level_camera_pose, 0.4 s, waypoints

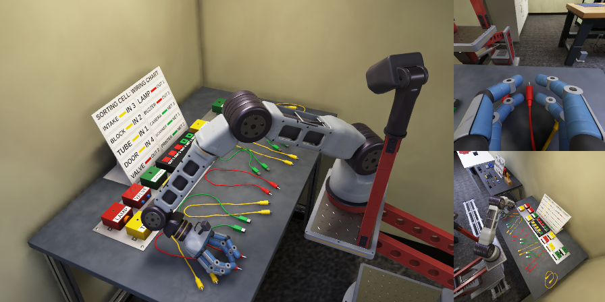R -6 902 680, 82 48 -31, -35 0 -94, 19, tips 18 -17 147, 18 18 147, -18 17 146, -18 -18 147. Base. Camera 930, -1 60 80, 100 2 0
R498726420582548469465500406019t500500500i500500500m500500500r500500500 B500500500

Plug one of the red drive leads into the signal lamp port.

R498726420582549470465501406005t500508500i500493500m500494500r500507500
